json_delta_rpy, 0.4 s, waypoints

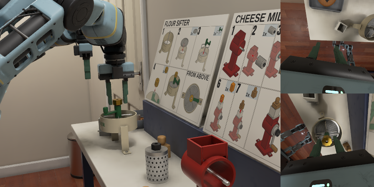R 501 71 158, 0 0 -100, 99 -11 0, 39. L 453 305 219, -1 0 -100, -20 -98 0, 46. Base. Camera 207 -1016 388, 32 93 -19, 94 -33 -5

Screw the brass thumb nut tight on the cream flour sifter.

{"right": {"position": {"x": -1.9, "y": 0.7, "z": 0.0}, "rotation": {"roll": 0.4, "pitch": -0.1, "yaw": 18.8}}, "left": {"position": {"x": 0.8, "y": 0.2, "z": 1.1}, "rotation": {"roll": -0.1, "pitch": -0.1, "yaw": -0.1}}, "base": {"forward": -0.7, "left": -0.1, "turn_left": 0.0}}
